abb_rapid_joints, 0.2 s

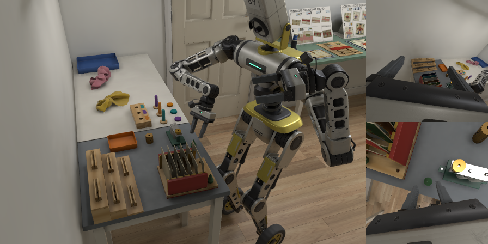R joints 54 40 -85 133 -147 89 77, 345 -89 83, 41 10 -91, 22 -97 0, 44. L joints 38 53 25 121 -86 86 1, 407 299 499, 76 -61 -23, -62 -78 1, 110. Torso joints 424. Base. Camera 1029 857 919, -45 -70 -55, -84 54 0
T_ROB_R: MoveAbsJ [54.1,39.7,-85.0,133.3,-147.0,89.5,77.0], vmax, fine, tool0;
T_ROB_R: g_MoveTo 44.3;
T_ROB_L: MoveAbsJ [38.2,52.9,25.4,121.4,-86.4,85.8,0.9], vmax, fine, tool0;
T_ROB_L: g_MoveTo 110.0;
Set_torso [424.3];
Set_base [0.0,0.0,0.0];

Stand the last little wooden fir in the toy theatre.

T_ROB_R: MoveAbsJ [53.8,39.7,-85.2,132.9,-147.3,89.2,76.9], vmax, fine, tool0;
Set_base [0.1,0.0,0.0];
